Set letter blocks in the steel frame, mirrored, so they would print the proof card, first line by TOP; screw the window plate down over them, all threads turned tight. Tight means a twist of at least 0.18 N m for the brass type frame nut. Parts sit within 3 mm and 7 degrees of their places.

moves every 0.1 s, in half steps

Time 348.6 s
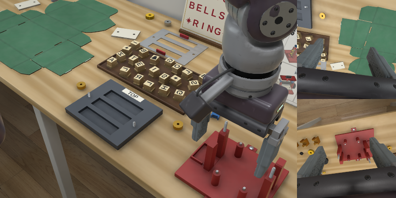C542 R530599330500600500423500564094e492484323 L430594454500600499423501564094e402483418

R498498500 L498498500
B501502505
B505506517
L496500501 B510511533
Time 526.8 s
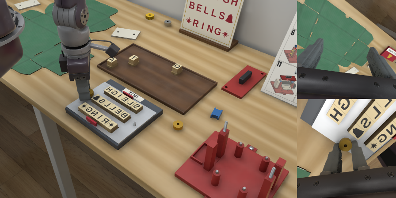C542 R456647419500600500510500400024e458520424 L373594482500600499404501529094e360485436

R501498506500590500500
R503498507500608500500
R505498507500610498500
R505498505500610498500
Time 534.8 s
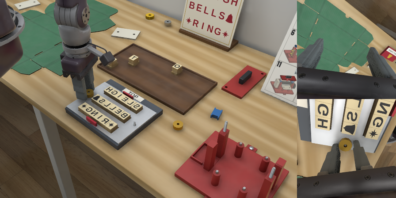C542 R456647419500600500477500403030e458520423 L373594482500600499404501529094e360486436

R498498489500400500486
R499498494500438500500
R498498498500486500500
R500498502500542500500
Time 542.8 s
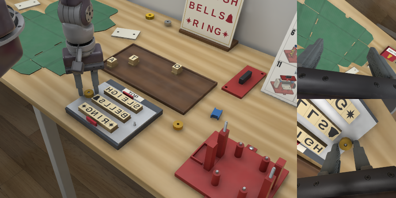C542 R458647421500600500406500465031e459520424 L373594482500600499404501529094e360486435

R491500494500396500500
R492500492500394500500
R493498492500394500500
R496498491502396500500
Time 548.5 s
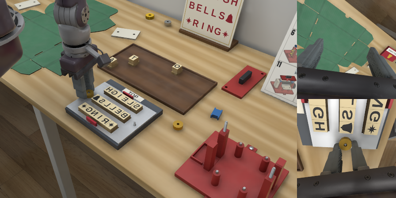C542 R456647420500600499446500416024e457520424 L373594482500600499404501529094e360486435

R507498504500604500500
R508498502500604498500
R508498500498598498500
R505498497498562498500
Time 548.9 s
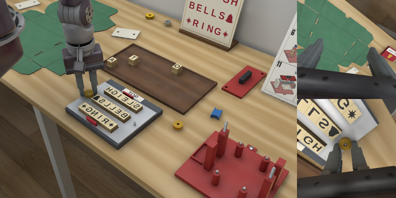C542 R458647422499600500403499478024e459520423 L373594482500600499404501529094e360486435

R501498496500514498510
R495498495500458500507
R491498494500416500500
R493500494500398500500
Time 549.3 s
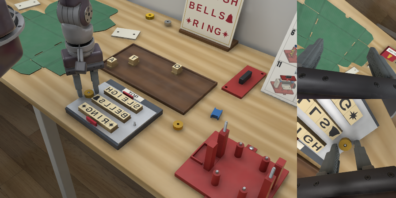C542 R457647421500600500410500456034e458520423 L373594482500600499404501529094e360486435

R493500492500394500500
R493498492500394500500
R496498491500396500500
R496498489500396502500
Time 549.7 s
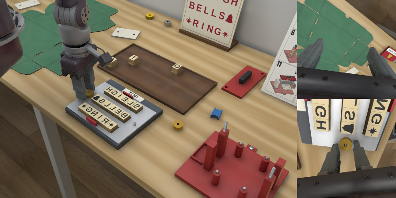C542 R456647420500600500469500405031e457520423 L373594482500600499404501529094e360486435

R498498489500404502500
R499498494500440500500
hold
R500500500502496500500
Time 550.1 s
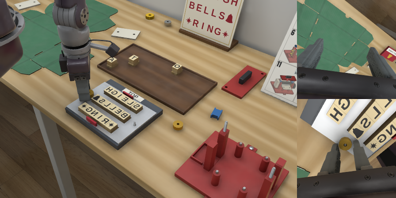C542 R456647418500600499515499401031e457520423 L373594482500600499404501529094e360486435

hold
R500498498
R498498498500502500486
hold
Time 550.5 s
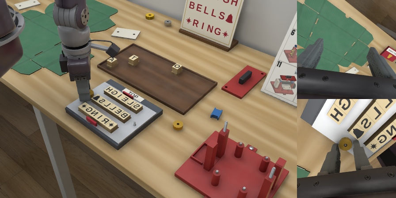C542 R456647418500600500515500401027e458520423 L373594482500600499404501529094e360486435

R500498500500506498500
R502498502500542498500
R501498506500580500500
R503498507500596500500
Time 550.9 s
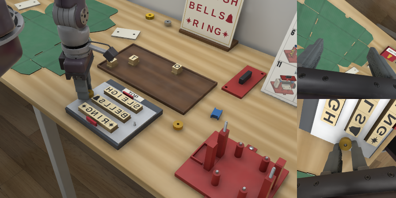C542 R456647419500600500484500401023e458520423 L373594482500600499404501529094e360486435

R505498507500598498504
R505498505500598498500
R505498505500598498500
R507498504500598498500
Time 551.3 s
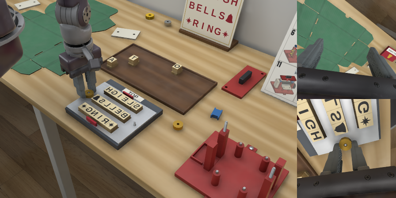C542 R457647421500600500421500438023e458520423 L373594482500600499404501529094e360486435

R508498502500592498500
R504498499500558498500
R500498498500514498510
R497498497500460500507
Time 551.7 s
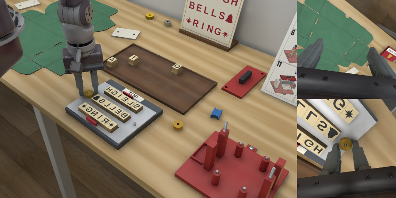C542 R458647421500600500403500477034e459520423 L373594482500600499404501529094e360486435

R493498494500420500500
R492498492500404500500
R493498492500402500500
R495498493500402500500
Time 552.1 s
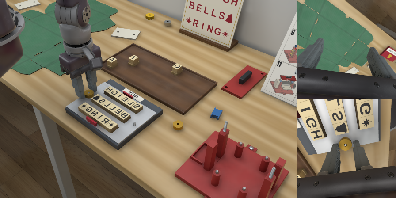C542 R456647420500600500438500421031e457520423 L373594482500600499404501529094e360486435

R496498491500402500500
R498500491500400500500
R498500491500408500486
R499498494500442500500
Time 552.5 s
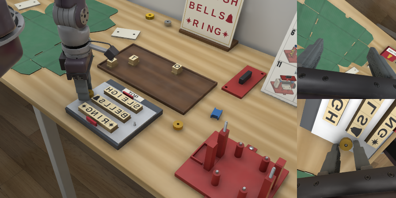C542 R456647419501600500507500400031e457520423 L373594482500600499404501529094e360486435

R499498496500486500500
R502498502500540500500
R501498506500580500500
R503498507500596500500
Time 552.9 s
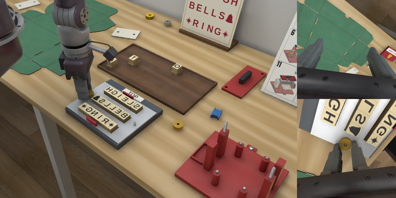C542 R456647419500600500485500401024e457520423 L373594482500600499404501529094e360486435

R505498507500600500504
R505498505500600498500
R507498506500600498500
R508498502500600498490
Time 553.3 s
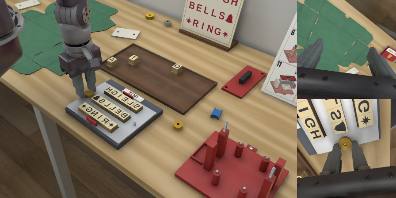C542 R456647421500600500422500437026e458520423 L372594482500600499404501529094e360486435

R511498498500594498500
R508498492498562500500
R505498485498518500507
R502498482498464500500
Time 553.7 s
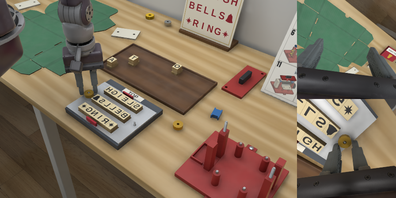C542 R457647422500600500403500477031e459520422 L373594482500600499404501529094e360486435

R499498487500422498500
R498500491500406500500
R499500494498402500500
R504500493500402500500
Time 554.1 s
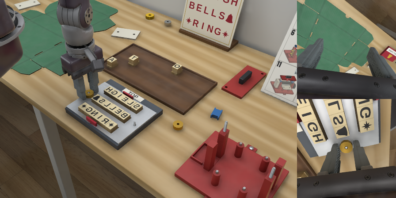C542 R458647420500600500437500422031e459520422 L373594482500600499404501529094e360486435

R504498493500410500500
R503498495500446500500
R500500498500482500500
hold
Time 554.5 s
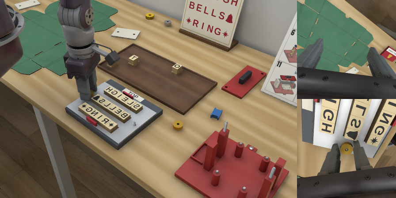C542 R458647419500600500475500403031e460520422 L373594482500600499404501529094e360486435

hold
R500498498502498500470
Re504500511 Le501496506
R500498500
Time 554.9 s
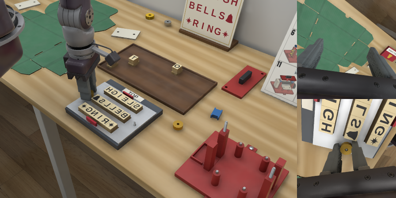C542 R458647419500600500476500403025e460521422 L373594482500600499404501529094e360486436

R500498500500504500500
R500498500500526498500
R498498500500548498500e500500508 Le500504502
R498498500500560500500
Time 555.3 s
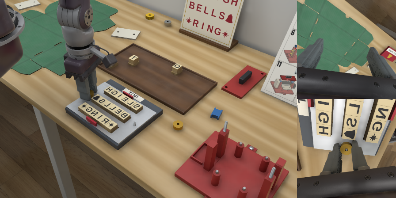C542 R458647419500600500458500409024e460521423 L373594482500600499404501529094e360486436

R500498498500564500500
R500498498500566500500
R500498498500566500500
R500498498500564500500
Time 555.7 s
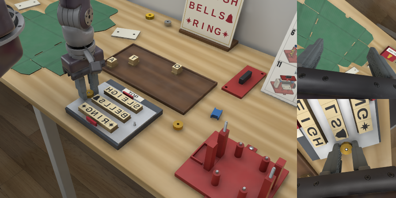C542 R458647419500600500421500439026e460520423 L373594482500600499404501529094e360486436

R498498498500558500500
R498498498500536500500
R498498498500514500510
R498498498500504500505
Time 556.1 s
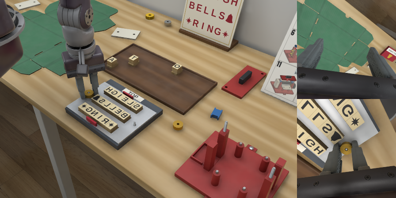C542 R458647419500600500407500463032e460520423 L373594482500600499404501529094e360486436

hold
hold
hold
hold
R500484498
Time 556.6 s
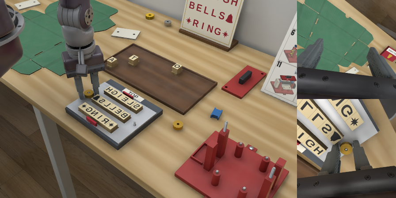C542 R458647419500600500407500464030e460520423 L373594482500600499404501529094e360486436

R500470498
R505464495500510500500
R514466493500526500500
R521474490500548500500
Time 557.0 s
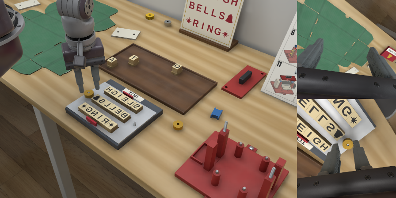C542 R460640418500600500404500473030e461513420 L373594482500600499404501529094e360486436

R525484487498570500504
R530488486498586500500
R530490484500596500500
R530492484500600500500
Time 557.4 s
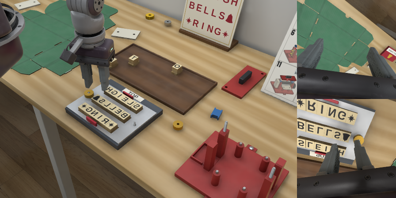C542 R466637416500600500406500534034e467510416 L373594482500600499404501529094e360486436

R530494484500600500500
R534494485498600498500
R536494483498600498500
R539494480500600500500
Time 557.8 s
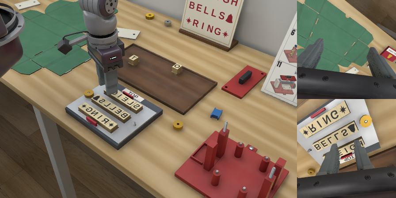C542 R474636412500600500456500590034e474509412 L373594482500600499404501529094e360486436

R546494477500598500500
R557494476500588498500
R566496471500574498500
R584500463500562500500e565504455 Le500502500
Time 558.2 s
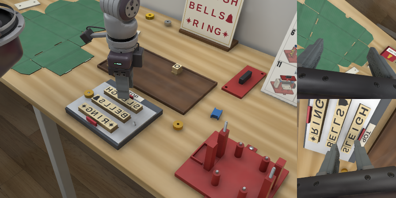C542 R487635407500600500521500598034e484509403 L373594482500600499404501529094e360486436

R602506455498550500500e575510447
R608512454500540500500
R604518457500534498500
R583526465500526498500
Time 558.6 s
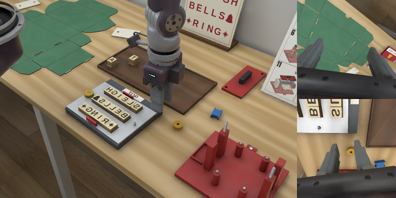C542 R510638397499600500553500585034e499512391 L373594482500600499404501529094e360486436

R557532472500516498500
R530532486500508498500
R509528496
R500516500
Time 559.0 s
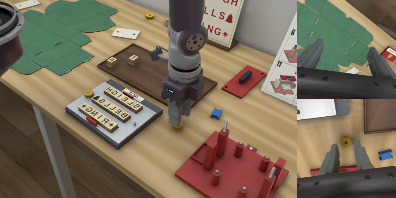C542 R518645394499600500560500580034e504520387 L373594482500600499404501529094e360486436

hold
hold
hold
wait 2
R496496499
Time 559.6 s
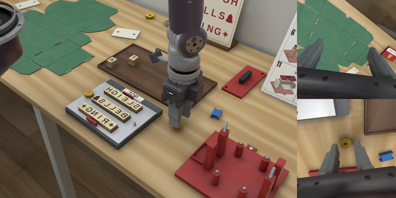C542 R518646394500600500559500580034e504521387 L373594482500600499404501529094e360486436

hold
hold
hold
R498510498500504500500
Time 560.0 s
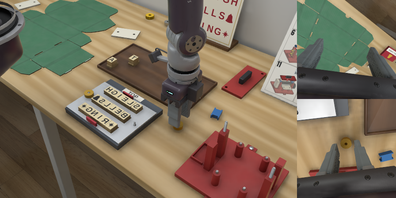C542 R518646394500600500560500580034e504521387 L373594482500600499404501529094e360486436

R499522496500506500500
R499526496
R498522498
hold
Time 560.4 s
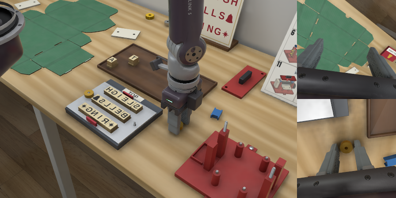C542 R518652393500600500561500579034e505526387 L373594482500600499404501529094e360486436

R498500500500502498466
hold
hold
hold
R498496500
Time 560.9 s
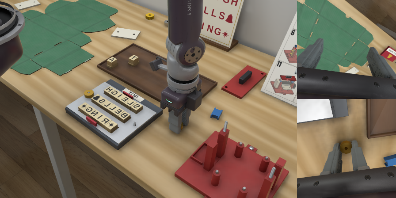C542 R518652393500600500562500578024e505526387 L373594482500600499404501529094e360486436

R498486500
R498472500500498500500
R496454499500490500500
R491444502500478502500
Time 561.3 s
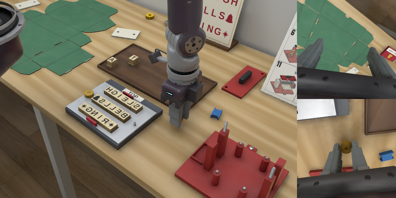C542 R518644394501600500557500582024e504521387 L373594482500600499404500529094e360486436

R484446507500458502500
R473456510500442500500
R456466515500446500500
R440472513500458502500
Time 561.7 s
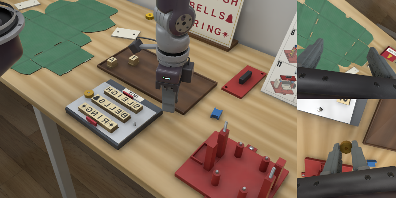C542 R511636396500600500523500597024e499511389 L373594482500600499404500529094e360486436

R427486496500474502500
R421502478500488500500
R435518469500498500500
R455528470
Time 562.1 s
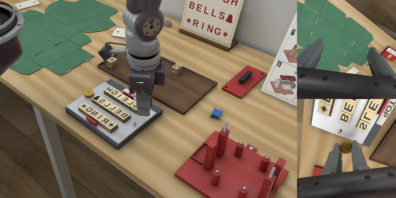C542 R496638392500600500515500599024e495510391 L373594482500600499404501529094e360486436

R477530483
R493526494500502500500
R497514497
hold
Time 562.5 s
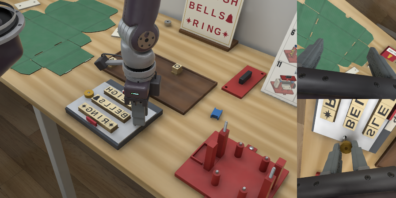C542 R494642391500600500515500599024e497516392 L373594482500600499404501529094e360486436

hold
hold
R492500498
R486500499
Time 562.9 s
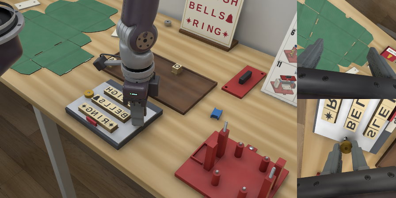C542 R493643391500600500516500599024e497516392 L373594482500600499404501529094e360486436

R486502499
R488502499
R490502498
hold
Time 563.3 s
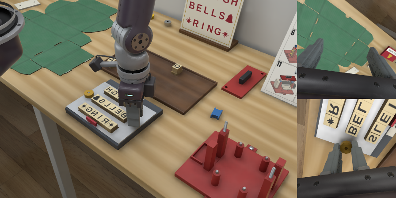C542 R491643391500600500515500599024e496517393 L373594482500600499404501529094e360486436

R498502500
R500502500
R500502500
R498502498
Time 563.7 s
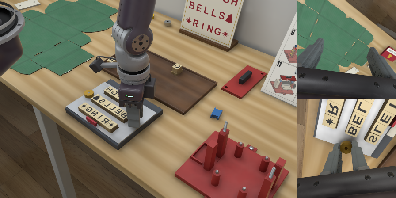C542 R492644391500600500515500599024e496518393 L373594482500600499404501529094e360486436

R498504498
R498506500502504498500
R498506500500516498500
R498504498500532500500
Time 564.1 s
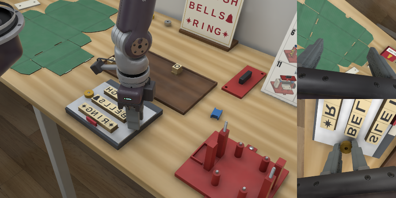C542 R492646391500600500524500597024e496519393 L373594482500600499404501529094e360486436

R498500498500554500500
R498498498500572500500
R498498498500582500500
R498498498500586500500
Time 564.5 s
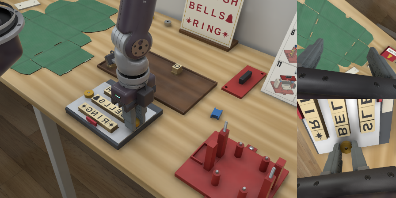C542 R491646390500600500572500569023e497520393 L373594482500600499404501529094e360486436

R497498497500584500500
R498498498498576500500
R498498498498548500500
hold
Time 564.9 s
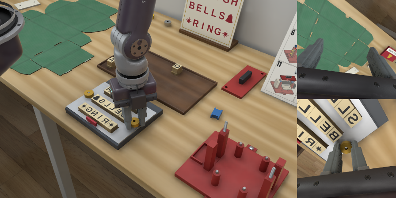C542 R491646390500600500595500531023e497520393 L373594482500600499404501529094e360486436

R498498500500502500500
hold
hold
R498498500500500500510
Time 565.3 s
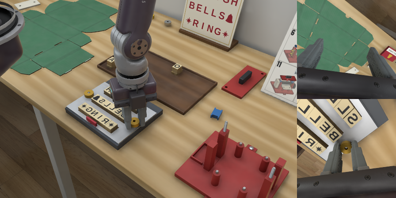C542 R491646390500600500595500531023e496520393 L373594482500600499404501529094e360486436

R498498500500500500507
hold
R498498498
R498498498500494500500
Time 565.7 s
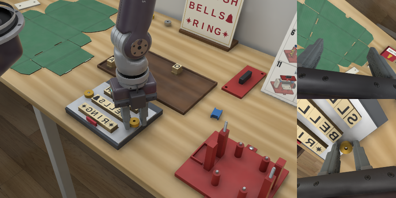C542 R491646390500600500595500532030e496520393 L373594482500600499404501529094e360486436

R501500496500462500500
R503500497500426500500
R502500498500410500500
R504500499500408500500
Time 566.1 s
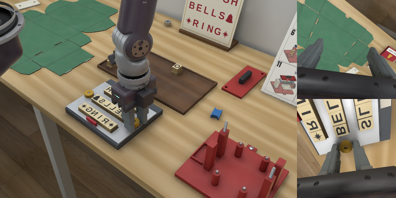C542 R492646390500600500565500576030e497520392 L373594482500600499404501529094e360486436

R504500501500408500500
R503498503502408500500
R503498505502406500500
R503500505500414500486
